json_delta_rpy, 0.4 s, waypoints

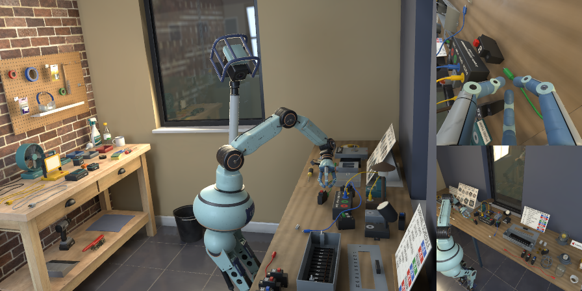R 449 222 50, 4 -72 -69, -2 69 -72, 17, tips 0 -17 147, 14 8 147, -15 8 146. Base. Camera 695 -1974 908, -35 90 -26, 94 34 -10

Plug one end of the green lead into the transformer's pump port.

{"arm": {"position": {"x": 3.0, "y": -26.6, "z": -29.6}, "rotation": {"roll": 0.0, "pitch": 0.0, "yaw": -2.5}, "thumb": {"thumb_x": 0.0, "thumb_y": 0.5, "thumb_z": -0.1}, "index": {"index_x": 0.3, "index_y": 0.1, "index_z": 0.2}, "middle": {"middle_x": 0.1, "middle_y": -0.1, "middle_z": 0.0}}}
